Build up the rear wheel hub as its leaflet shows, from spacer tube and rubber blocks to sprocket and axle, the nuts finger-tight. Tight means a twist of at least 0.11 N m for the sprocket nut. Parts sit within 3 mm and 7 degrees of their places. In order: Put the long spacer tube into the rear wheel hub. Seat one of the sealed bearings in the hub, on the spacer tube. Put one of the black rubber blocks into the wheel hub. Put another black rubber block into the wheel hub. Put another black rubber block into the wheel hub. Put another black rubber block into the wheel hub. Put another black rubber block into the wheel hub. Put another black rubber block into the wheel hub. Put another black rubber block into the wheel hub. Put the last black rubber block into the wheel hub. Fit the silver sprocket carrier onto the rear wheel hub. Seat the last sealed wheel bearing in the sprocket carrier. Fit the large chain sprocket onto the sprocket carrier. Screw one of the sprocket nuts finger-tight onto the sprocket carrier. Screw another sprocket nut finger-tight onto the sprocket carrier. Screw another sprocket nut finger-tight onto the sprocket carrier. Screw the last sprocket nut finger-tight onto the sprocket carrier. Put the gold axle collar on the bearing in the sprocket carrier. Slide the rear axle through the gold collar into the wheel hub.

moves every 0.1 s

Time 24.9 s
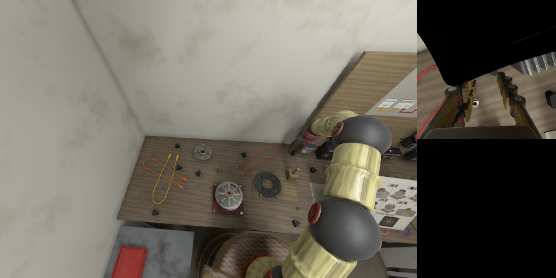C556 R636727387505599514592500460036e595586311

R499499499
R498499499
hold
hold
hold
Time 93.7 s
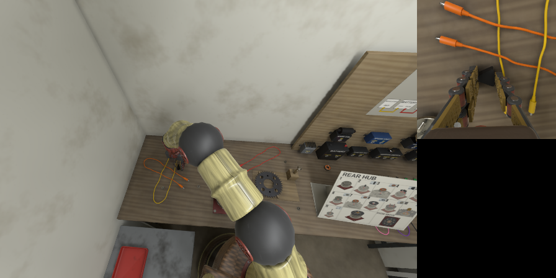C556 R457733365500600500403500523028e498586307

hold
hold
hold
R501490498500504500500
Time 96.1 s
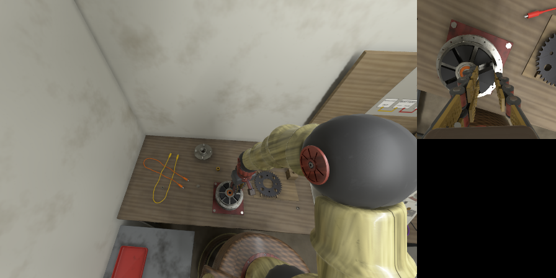C555 R538707323499600499595501530026e545545276

R501501498
hold
hold
hold
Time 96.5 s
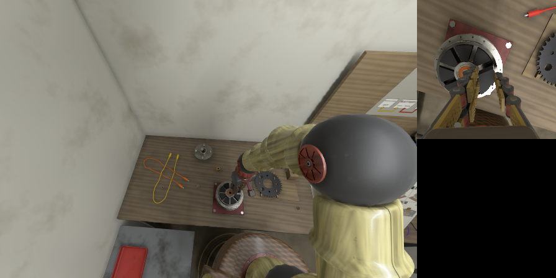C555 R538707322500600500595500530026e545545276

hold
hold
hold
R501503499
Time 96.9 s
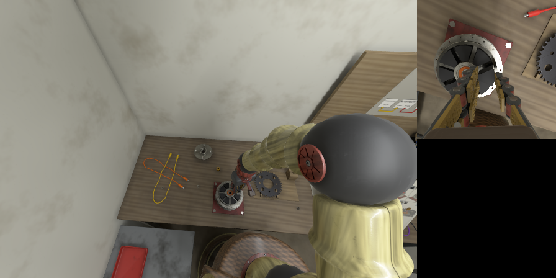C555 R538708322500600500595500530026e545545276

R502507498
R501509498
R501508499
hold
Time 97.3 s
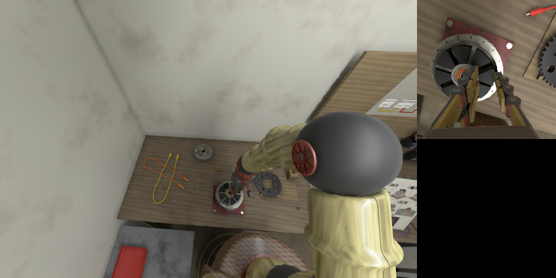C555 R539712322500600499595500530026e544548279

hold
hold
hold
R500499499500500500510
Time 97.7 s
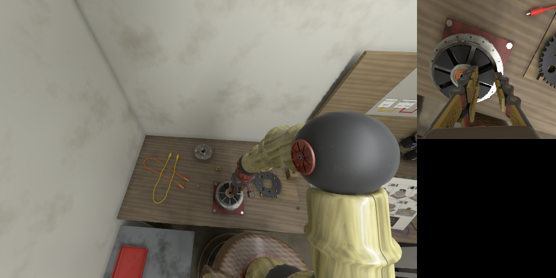C555 R539712322500600500595500531026e545548279

R500499499500500500505
hold
hold
hold
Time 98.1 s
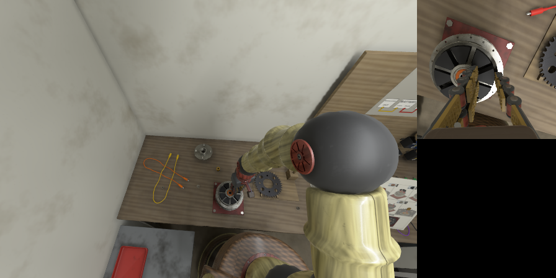C555 R539712322500600500595500531030e544548279

hold
hold
hold
R501494499500498500500
R501490499500494500528
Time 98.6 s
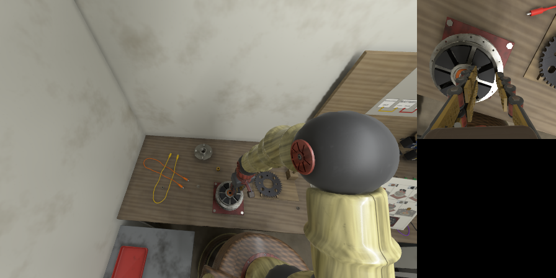C556 R539711322500600499595500532032e545547279

R501489498500482500500
R502491498500469500500
R503491499500459500500
R505491498500453500500
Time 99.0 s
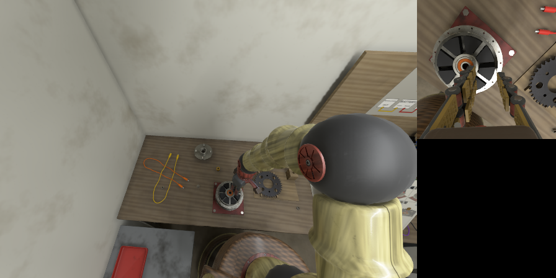C555 R539707322500600500574500567039e545545276

R505495498500450500500
R505501498500450501500
R504506498500451501500
R502507498500453500500
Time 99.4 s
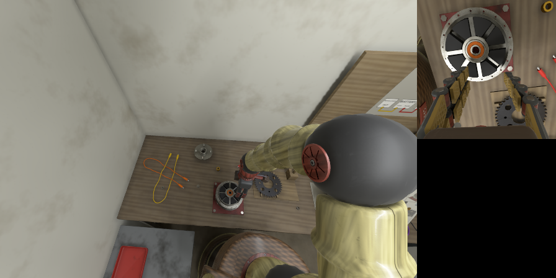C555 R541708322500600500509500600060e546545276

R501506499501464500500
R500504499501476500500
R500501498500488500500
hold
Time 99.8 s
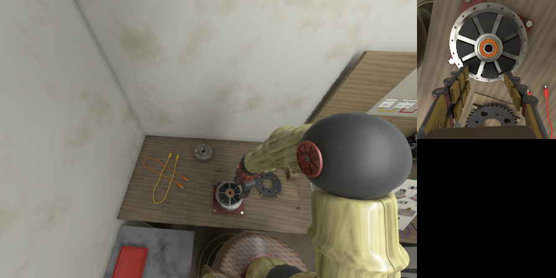C555 R541710322500600500469500595060e546547278

hold
hold
hold
R501503498
R502506496
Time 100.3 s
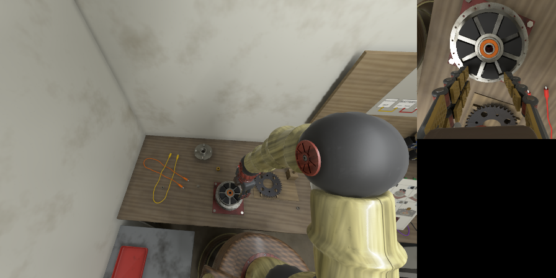C555 R541712321500600500469500595060e546547278

R502504494
R502500493
R503498492
R503497492
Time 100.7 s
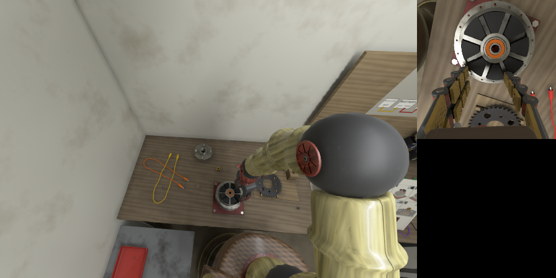C555 R542712319500600500470500595060e546548278

R502494494
R501490497
R501492499
hold
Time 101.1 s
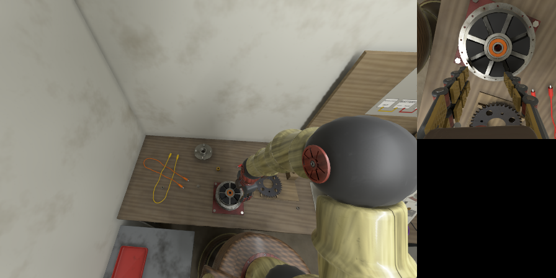C555 R542710318500600500470500595060e546546275

hold
hold
hold
R500491500
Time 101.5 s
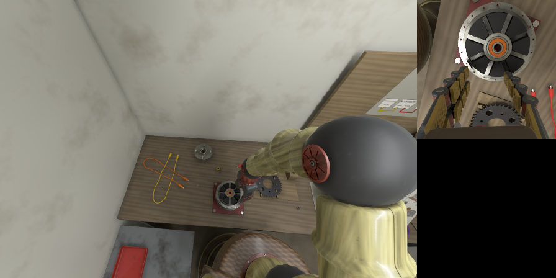C555 R542710318500600500470500595060e546546275

R497484503500499500500
R490482514501497500500
R482486526500495500500
R473493540500493500500
